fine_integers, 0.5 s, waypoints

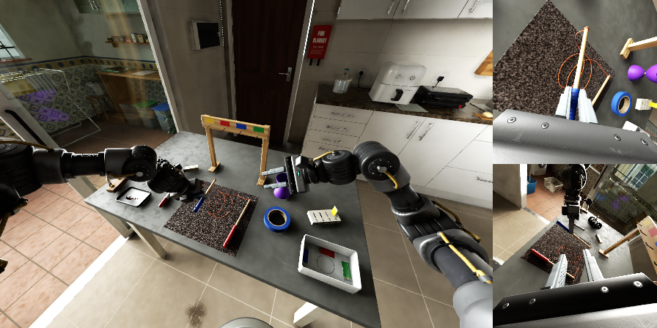R 510 -73 275, 23 85 -47, 80 11 60, 31. L 564 176 121, 34 -36 -87, 0 -93 38, 14. Base. Camera 135 -1 663, 76 -1 -65, -1 -100 0
50951,-7331,27506,-12871,-21071,-14296,3138,56380,17617,12100,27189,888,4712,1446,0,0,0

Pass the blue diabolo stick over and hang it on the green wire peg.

51557,-4521,26041,-12873,-21068,-14308,3138,56176,8238,16623,23905,5142,-628,41,16,0,5
